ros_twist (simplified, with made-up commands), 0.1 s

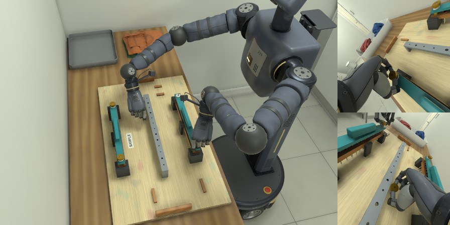R 599 -39 49, -14 1 -99, 1 100 1, 11, tips 17 29 106, 18 64 108, 6 45 62, -10 43 56, -22 42 51. L 423 214 104, 1 2 -100, -51 -86 -3, 10, tips 18 -29 106, 18 -64 107, 7 -45 63, -10 -43 56, -22 -42 51. Base. Camera 721 911 1143, -16 -65 -75, -97 23 1

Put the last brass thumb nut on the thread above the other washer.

right_twist: {linear: {x: -0.044, y: -0.009, z: 0.140}, angular: {x: 0.00, y: 0.00, z: -0.26}}
right_gripper: {position: 0.000}
right_thumb: {thumb_x: 0.000, thumb_y: 0.000, thumb_z: 0.000}
right_index: {index_x: 0.000, index_y: 0.000, index_z: 0.000}
right_middle: {middle_x: 0.000, middle_y: 0.000, middle_z: 0.000}
right_ring: {ring_x: 0.000, ring_y: 0.000, ring_z: 0.000}
right_little: {little_x: 0.000, little_y: 0.000, little_z: 0.000}
left_twist: {linear: {x: 0.000, y: 0.000, z: 0.000}, angular: {x: 0.00, y: 0.00, z: 0.00}}
left_gripper: {position: 0.000}
left_thumb: {thumb_x: 0.000, thumb_y: 0.000, thumb_z: 0.000}
left_index: {index_x: 0.000, index_y: 0.000, index_z: 0.000}
left_middle: {middle_x: 0.000, middle_y: 0.000, middle_z: 0.000}
left_ring: {ring_x: 0.000, ring_y: 0.000, ring_z: 0.000}
left_little: {little_x: 0.000, little_y: 0.000, little_z: 0.000}
cmd_vel: {linear: {x: 0.000, y: 0.000}, angular: {z: 0.00}}
